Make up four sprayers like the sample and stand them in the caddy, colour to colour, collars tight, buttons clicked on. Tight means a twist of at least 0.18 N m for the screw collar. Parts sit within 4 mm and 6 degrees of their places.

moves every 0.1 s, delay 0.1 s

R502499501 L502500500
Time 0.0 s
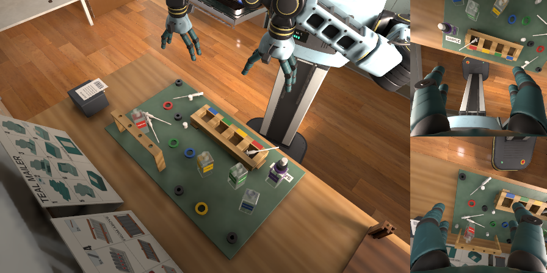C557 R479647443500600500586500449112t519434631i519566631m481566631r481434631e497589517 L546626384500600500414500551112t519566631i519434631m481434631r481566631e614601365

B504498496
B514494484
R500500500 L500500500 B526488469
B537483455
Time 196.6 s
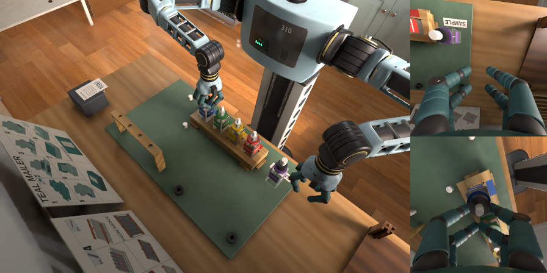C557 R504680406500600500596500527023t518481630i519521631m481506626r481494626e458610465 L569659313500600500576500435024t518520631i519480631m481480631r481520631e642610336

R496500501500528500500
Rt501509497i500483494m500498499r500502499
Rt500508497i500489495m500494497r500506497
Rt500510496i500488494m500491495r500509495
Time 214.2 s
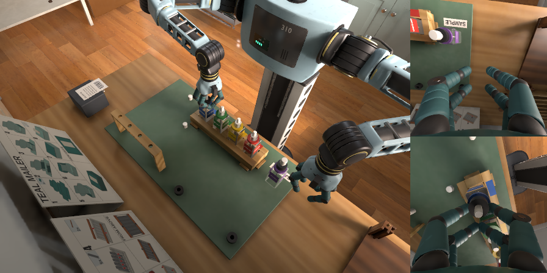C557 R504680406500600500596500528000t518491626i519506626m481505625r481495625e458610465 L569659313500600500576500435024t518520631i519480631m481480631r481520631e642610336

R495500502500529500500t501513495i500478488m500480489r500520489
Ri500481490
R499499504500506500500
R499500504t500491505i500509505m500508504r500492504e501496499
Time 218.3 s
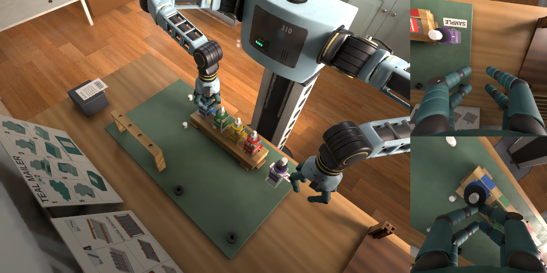C557 R503680405500600500600500503000t518492628i519507629m481508629r481493628e458610465 L569660313500600500576500435024t518520631i519480631m481480631r481520631e642610336

Rt501499501i500498499m500497499r500503499
Rt501492502i500506501m500506501r500494501
Rt500482504i500517503m500517503r500482503
Rt500480504i500520503m500520503r500479503
Rt501480503
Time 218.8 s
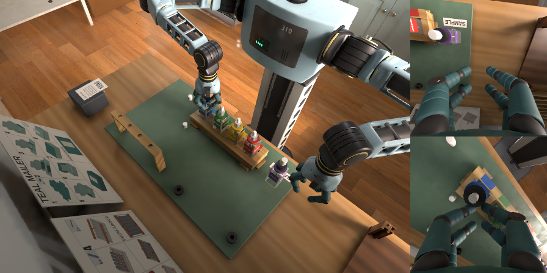C557 R503680405500600500600500503015t518484630i519516630m481516630r481485630e458610465 L569660313500600500576500435024t518520631i519480631m481480631r481520631e642610336

Rt501491500
Rt500498500
hold
R502500501500492500500
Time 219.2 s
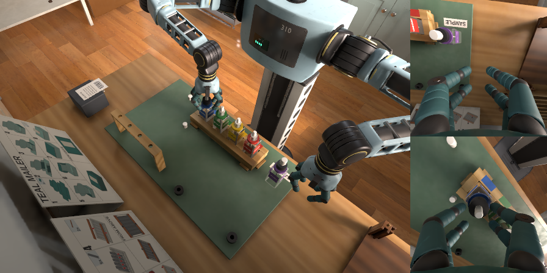C557 R503680406500600500600500503040t519471631i519527631m481527631r481473631e458610465 L569659313500600500576500435024t518520631i519480631m481480631r481520631e642610336

R504500502500478500500
R506500503500464500500
R507499504500455499500
R506499503500460499500
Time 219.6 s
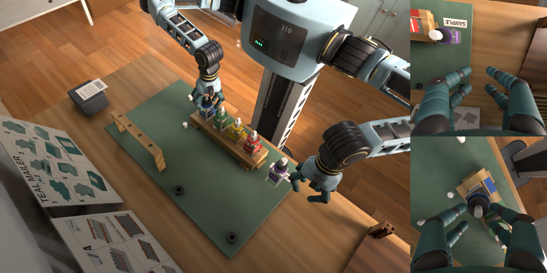C557 R504680406500600500594500533039t518472632i519527631m481527631r481473631e458610465 L569659313500600500576500435024t518520631i519480631m481480631r481520631e642610336

R504499503500474500500
R502500502t500506500i500495500m500494500r500505500
hold
Rt500506500i500495500m500494500r500505500
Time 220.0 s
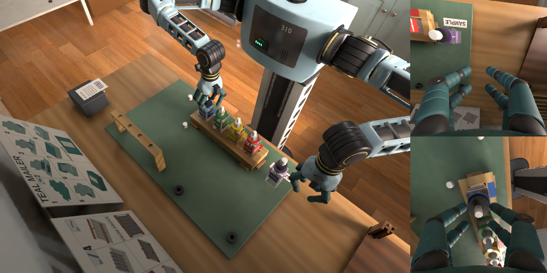C557 R505680407500600501585500553032t518476632i519524631m481524631r481475631e458610464 L569659313500600500576500435024t518520631i519480631m481480631r481520631e642610336

Rt500505500i500495500m500495500r500505500
Rt500505498i500494498m500494498r500506498
Rt500514495i500480493m500481493r500519493
Rt500521491i500469486m500471486r500528487
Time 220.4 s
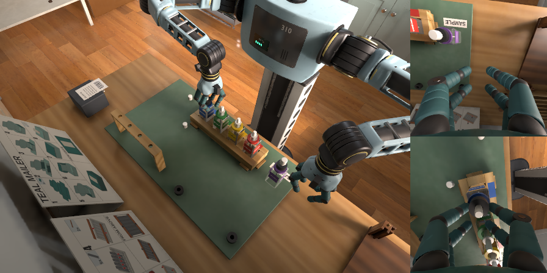C557 R505680407500600501584500554027t518480631i519522631m481516630r481483629e458610464 L569659313500600500576500435024t518520631i519480631m481480631r481520631e642610336

Rt500519492m500477488r500523489
R499499501499508500500t500521491i500466483m500483490r500517491
R497499500499522500500t500522490i500465482m500484490r500516490e500497502
R495499499500536500500i500465481r500517490
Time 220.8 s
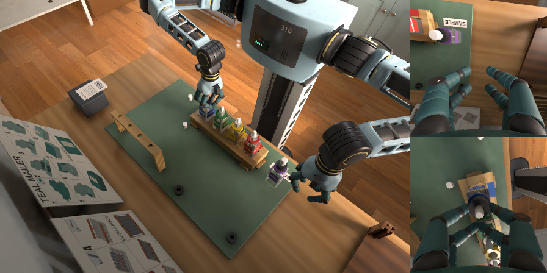C557 R505680406500600500588500547025t518481630i519522631m481505625r481494625e458610465 L569659313500600500576500435024t518520631i519480631m481480631r481520631e642610336

R493499499500544500500
R494500499500540500500
R494501502500527500500t501512496i500477488m500479488r500521489
Ri500480490r500521488
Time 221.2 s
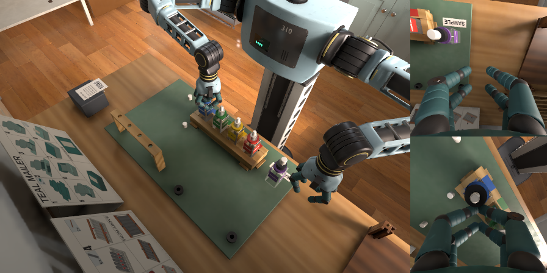C557 R504680405500600500599500510000t518495625i519505624m481505625r481494625e458610465 L569660313500600500576500435024t518520631i519480631m481480631r481520631e642610336

Rt500492506i500513506m500509505r500492505
Rt500496503i500500502m500499501r500501501
Rt500503499i500489495m500489495r500511495
Rt501492504i500504503m500506503r500494503
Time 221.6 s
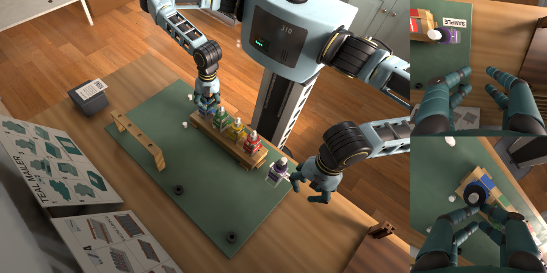C557 R503680405500600500600500502000t518494628i519507628m481506628r481493628e457610465 L569660313500600500576500435024t518520631i519480631m481480631r481520631e642610336

Rt501481504i500515503m500516503r500485503
Rt501474503i500523503m500523503r500478503
Rt501471501
Rt501476500i500511500
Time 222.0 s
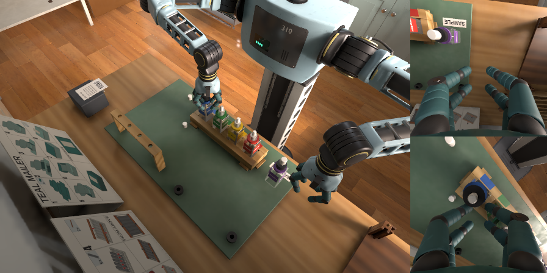C557 R503680406500600500600500502037t519471631i519525631m481524631r481476631e457610466 L569660313500600500576500435024t518520631i519480631m481480631r481520631e642610336

Rt500496500r500495500
Rt500506501
hold
Rt500505500
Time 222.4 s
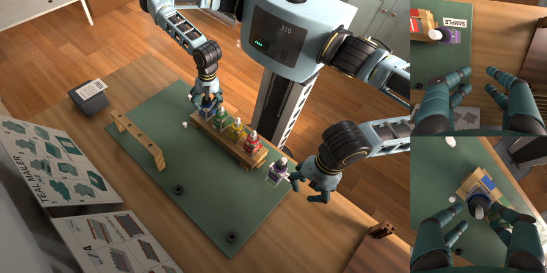C557 R503680406500600500600500503044t519469631i519529631m481529631r481471631e457610466 L569659313500600500576500435024t518520631i519480631m481480631r481520631e642610336

hold
R500499501
hold
hold
hold
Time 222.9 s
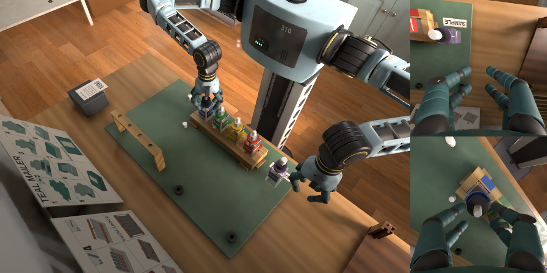C557 R503680406500600500600500503042t519471631i519529631m481529631r481471631e457610466 L569659313500600500576500435024t518520631i519480631m481480631r481520631e642610336

R500500504500496500500
R499500507500490500500
R499500511500477500500
R499500514500465500500
R499500515500456500500e498499512
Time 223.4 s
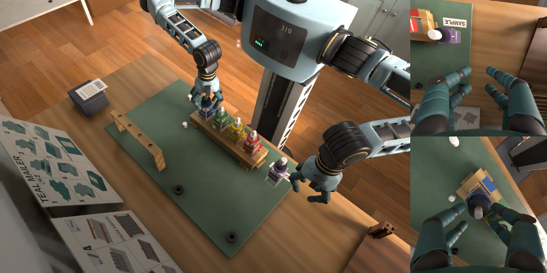C557 R503680408500600500599500517042t519471631i519529631m481529631r481471631e457610468 L569659313500600500576500435024t518520631i519480631m481480631r481520631e642610336

R499500513500453500500e498499511
R499500509500461500500e499498507
R499500505500473500500t500505500i500495500m500495500r500505500
R499500502500485500500
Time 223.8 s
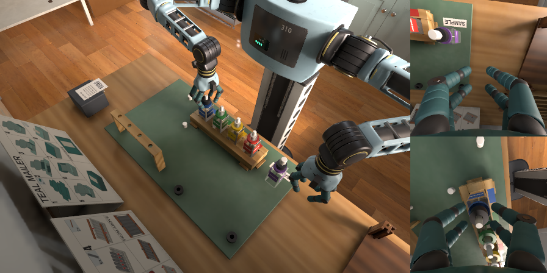C557 R502680411500600500580500560042t519471631i519529631m481529631r481471631e457610471 L569659313500600500576500435024t518520631i519480631m481480631r481520631e642610336

Rt500505500m500495500r500505500
Rt500505500i500495500m500495500r500505500
Rt500505500i500495500m500495500r500505500
Rt500505500m500495500r500505500
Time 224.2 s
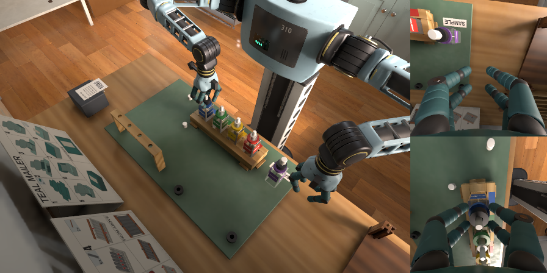C557 R502680411500600500575499567030t519477631i519523631m481523631r481477631e457610471 L569659313500600500576500435024t518520631i519480631m481480631r481520631e642610336

Rt500505500i500496500m500495500r500505500
Rt500505500i500496500m500495500r500505500
Rt500505500i500496500m500495500r500505500
Rt500505500i500496500m500495500r500505500
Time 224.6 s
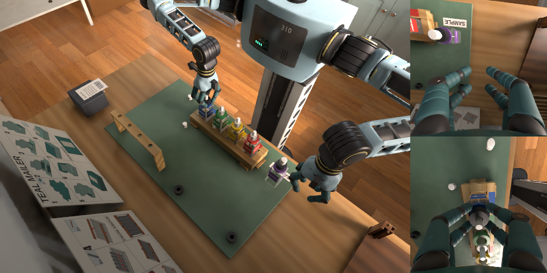C557 R502680411500600500575500567019t519484631i519519631m481517631r481483631e457610471 L569659313500600500576500435024t518520631i519480631m481480631r481520631e642610336

Rt500505500i500496500m500495500r500505500
Rt500505500i500496500m500495500r500505500
Rt500505500i500496500m500499500r500505500
Rt500499500i500496501r500501500
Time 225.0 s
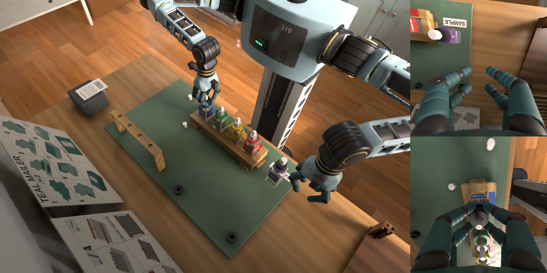C557 R502680411500600500575500567009t519489631i519514631m481514632r481488631e457610471 L569659313500600500576500435024t518520631i519480631m481480631r481520631e642610336

Rt500501499i500499500m500497499r500502499
Rt500507497i500491496m500487495r500511495
Rt500514494i500482491m500478490r500520490
Rt499518492i500476487m500473486r500526486
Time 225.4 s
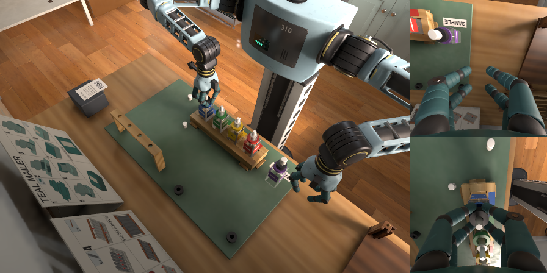C557 R502680411500600500575500567006t519490631i519512631m481513631r481489631e457610471 L569659313500600500576500435024t518520631i519480631m481480631r481520631e642610336

Rt499516492
hold
Ri500480489
hold
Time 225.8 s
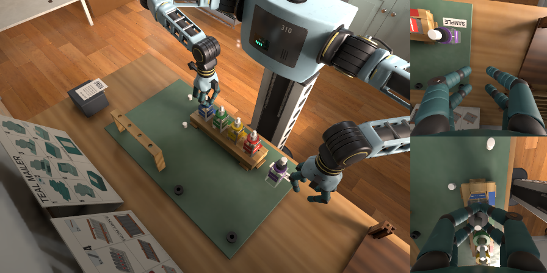C557 R502680411501600500575499567000t520496628i519509629m481511631r481490631e457610471 L569659313500600500576500435024t518520631i519480631m481480631r481520631e642610336

R500500502500509501500
R500499502500520501500
R500499502500530500500
R500499501500535500500t499510494i500481489m500477487r500523487
R500500501500529500500t499509496i500483491m500478489r500521489
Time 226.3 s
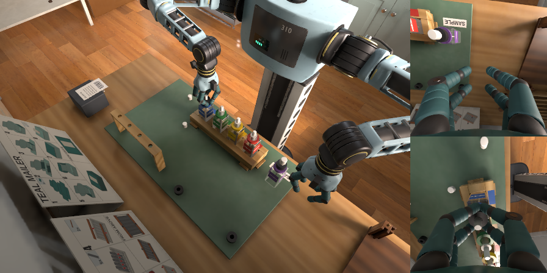C557 R502680411500600500587500550000t520496628i519508629m481509630r481492630e456610471 L569659313500600500576500435024t518520631i519480631m481480631r481520631e642610336

Rt499510495i500482490m500478488r500521488
R500499501500509500500t498511494i500481489m500477487r500521488
hold
Ri500482490
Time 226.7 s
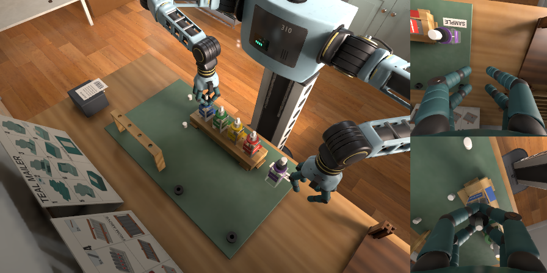C557 R502680411500600500595500531000t520496628i519506629m481509630r481495629e456611471 L569659313500600500576500435024t518520631i519480631m481480631r481520631e642610336

hold
R500499502500503500500t499515491i500476485m500471482r500525483
R500500502500510500500t499517490i500474482m500469479r500528480
R500499502500518500500i500473482
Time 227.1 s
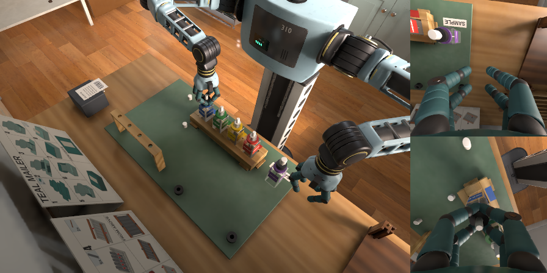C557 R502680411501600500596499529000t520497628i519506628m481508630r481495629e456611471 L569659313500600500576500435024t518520631i519480631m481480631r481520631e642610336

R500499501500524501500t498517490m500469479r500528480e501497497
R500499501500524501500
hold
R499499501500510500500
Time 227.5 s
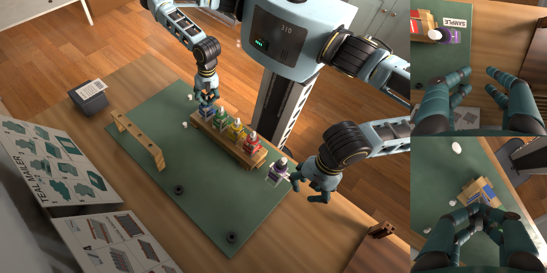C557 R502680411500600500600500507000t521497628i519505628m481508630r481496629e457610471 L569659313500600500576500435024t518520631i519480631m481480631r481520631e642610336

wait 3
Rt499516490i500476483m500470480r500526481
Rt499506496i500487492m500482490r500514491
Rt498490502i500507501m500502499r500494500
Rt498481503i500518503m500514501r500482502
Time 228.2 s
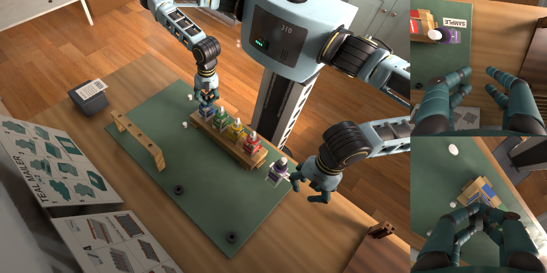C557 R502680411500600500600500505000t521496628i519505628m481508630r481496629e457610471 L569659313500600500576500435024t518520631i519480631m481480631r481520631e642610336

Rt498480503i500521503m500516501r500480502
Rt499485502i500521503m500516502r500479503
Rt499495501i500517502m500511501
Ri500509500m500506500r500497500
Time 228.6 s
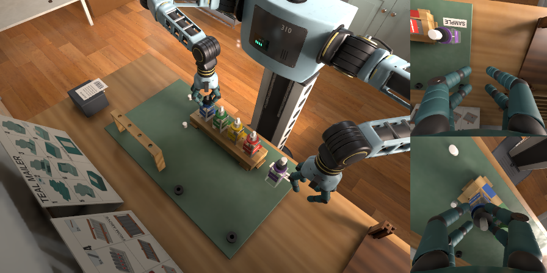C557 R502680411500600500600500503032t519475631i519524631m481524631r481476631e457610471 L569659313500600500576500435024t518520631i519480631m481480631r481520631e642610336

Rt500502500i500499500m500499500r500502500
Ri500495500m500496500
Ri500494500
hold
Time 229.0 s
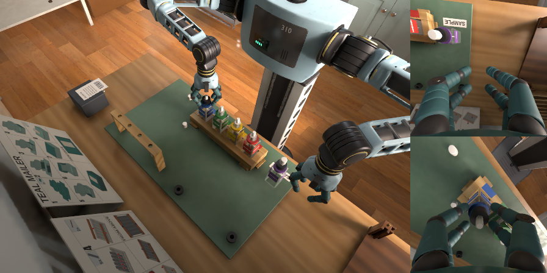C557 R502680411500600500600500503033t519477631i519526631m481525631r481476631e457610471 L569659313500600500576500435024t518520631i519480631m481480631r481520631e642610336

hold
R501490502 L493505499500503500500t500502500i500498500m500498500r500503500
R500479502 L484511496500506500500t500510500i500490500m500490500r500510500
R497467503 L471522491500514500500e472486488
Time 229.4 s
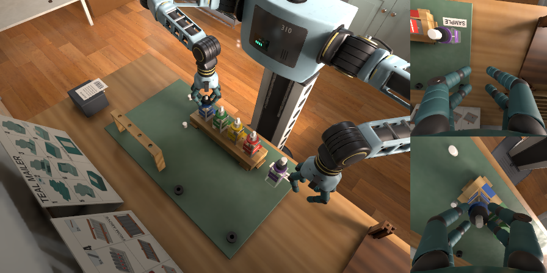C557 R502678411500600500600500503030t519477631i519523631m481523631r481477631e457609471 L567661312500600500575500433029t518523631i519478631m481477631r481523632e640609335

R491460506 L459530487500522500500
R476460514 L450536484499530501500
R460465523 L445540483499536501500
R444473531 L443541482499540502500
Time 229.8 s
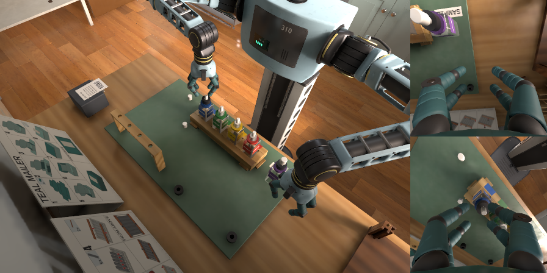C557 R496666414500600499600500503030t519477631i519523631m481523631r481477631e457605480 L554671307501600501553500415044t518530631i519470631m481470631r481530631e625605330

R435480536 L443541482499543502500
R430486539 L443541482499543502500
R428490540 L443542482499542502500
R428494541 L443542482499539502500
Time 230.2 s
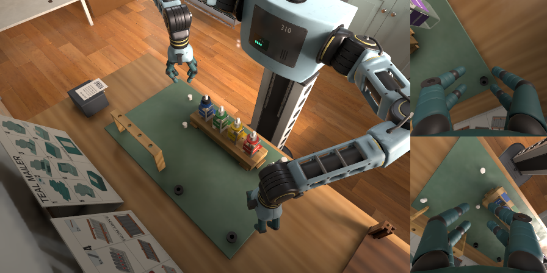C557 R475660425501600499600499503030t519477631i519523631m481523631r481477631e460609500 L536684301501600501510501401044t518530631i519470631m481470631r481530631e604609327

R428496541 L446540483499534502500
R430498540 L455534486498526502500
R434500537 L465526490498518501500
R446501531 L479516494498510501500
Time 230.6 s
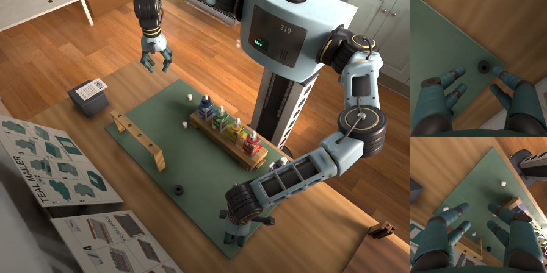C557 R453659437501600499600499503030t519477631i519523631m481523631r481477631e464613513 L520696296501600501479501402044t518530631i519470631m481470631r481530631e585618330

R459501524 L490508497499505501500
R476500515
R488500508
hold
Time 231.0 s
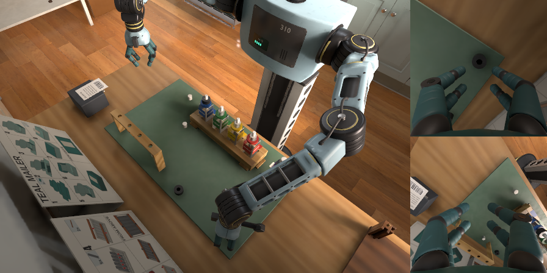C557 R442659443501600499600499503030t519477631i519523631m481523631r481477631e466614515 L517698295500600501474501403044t518530631i519470631m481470631r481530631e581620332

hold
hold
L501499501
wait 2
R503499500 L503498500
hold
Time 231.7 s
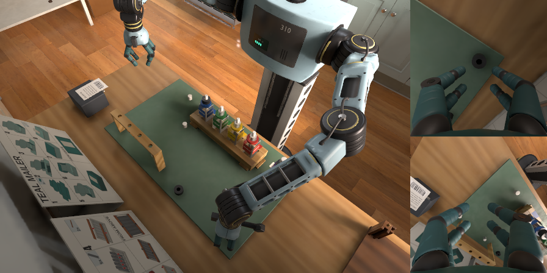C557 R442660443500600500600500503030t519477631i519523631m481523631r481477631e466614515 L517698295500600500474500403044t518530631i519470631m481470631r481530631e581620332

hold
hold
hold
L501510501
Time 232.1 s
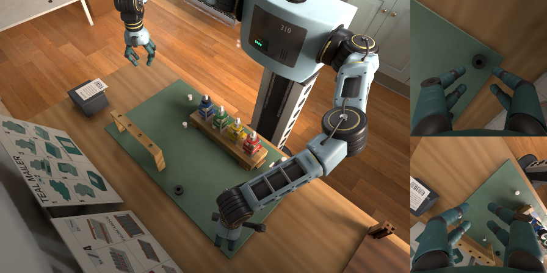C557 R442659443500600500600500503030t519477631i519523631m481523631r481477631e466614515 L518698295500600500474500403044t518530631i519470631m481470631r481530631e582620332

L501520501499500500500
L502528501
L502528500
L502524500
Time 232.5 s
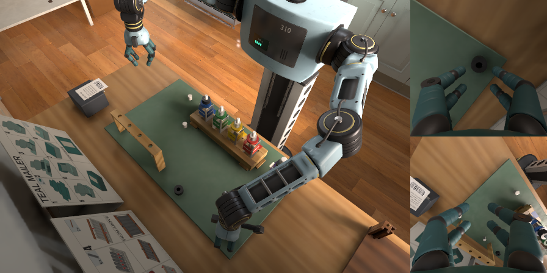C557 R442660443500600500600500503030t519477631i519523631m481523631r481477631e466614515 L518705295500600500474500403044t518530631i519470631m481470631r481530631e580624333

L501517500
hold
L502504501
L501501501
